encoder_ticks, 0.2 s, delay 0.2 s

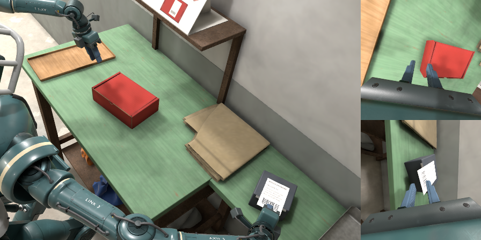R joints 101 81 -112 37 -23 61 -168, 487 -713 887, 83 21 -52, 50 12 85, 27. L joints 124 38 -116 91 -61 69 48, 523 152 947, 18 -25 -95, 3 -97 25, 30. Torso joints 241. Base. Camera -112 -774 1780, 56 41 -72, 67 -73 11
3198,2972,770,2474,1788,2740,142,27,3464,2484,729,3085,1353,2837,2599,30,241,0,0,2048

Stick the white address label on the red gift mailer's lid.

3147,2932,780,2432,1853,2731,110,22,3464,2484,729,3085,1353,2837,2599,30,241,0,0,2048
